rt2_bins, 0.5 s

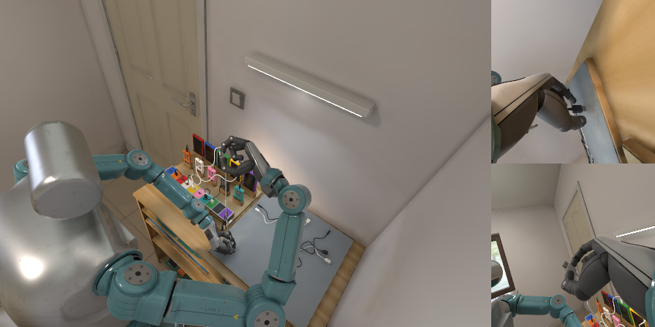R 389 -191 1372, -47 84 -27, 71 54 46, 4, tips 20 33 107, 21 58 109, 7 45 63. L 442 -224 838, 59 -58 -56, 70 71 0, 21, tips 15 -22 124, 15 -71 125, 6 -44 74. Base. Camera 30 -517 1843, 58 39 -71, 63 -77 9

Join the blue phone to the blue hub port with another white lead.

0 128 128 128 128 128 128 255 128 128 128 128 128 128 128 128 128 130 121 128 128 128 128 201 128 128 128 128 128 128 128 128 128 128 128 128
